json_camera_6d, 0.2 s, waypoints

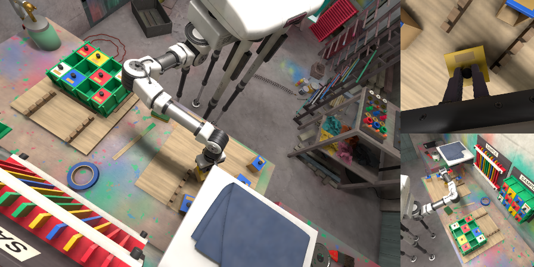R 28 155 797, -13 57 81, -90 27 -33, 16. Base. Camera 1753, 22 -35 -91
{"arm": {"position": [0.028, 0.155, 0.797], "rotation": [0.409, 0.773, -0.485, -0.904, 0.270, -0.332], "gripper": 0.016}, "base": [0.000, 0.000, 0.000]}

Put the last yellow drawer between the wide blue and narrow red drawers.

{"arm": {"position": [0.032, 0.148, 0.780], "rotation": [0.408, 0.773, -0.486, -0.904, 0.269, -0.332], "gripper": 0.000}, "base": [0.000, 0.000, 0.000]}
